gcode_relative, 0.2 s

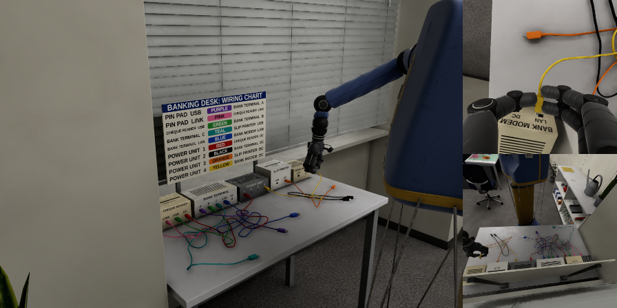R 556 -706 72, 9 -3 -100, 24 97 0, 5, tips 0 -15 158, 15 10 159, -15 13 160. Camera 118 1081 721, 44 -85 -29, -89 -45 -2

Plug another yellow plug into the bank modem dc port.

G91 G1 X-2.9 Y-24.2 Z-18.2 A-0.1 B-0.2 C-4.6 S0.0
M100 (thumb) 0.0 1.0 -1.0
M100 (index) 0.0 -1.0 -0.5
M100 (middle) 0.0 -0.5 -1.0
